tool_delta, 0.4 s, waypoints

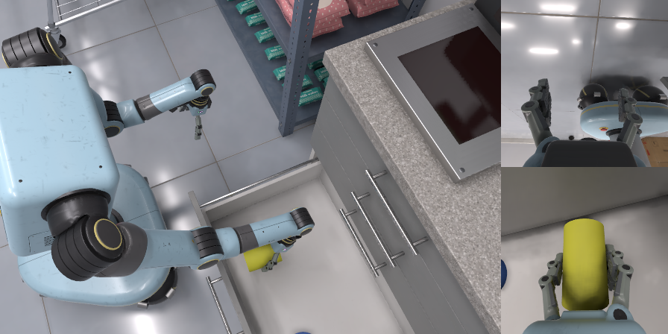R 33 1385 265, -49 81 -32, -30 19 94, 67. L -217 1332 736, -29 95 -13, 40 0 -92, 104. Camera 1443, 0 92 39, 100 0 0

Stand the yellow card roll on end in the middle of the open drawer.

R463475465505474545494 L500500500
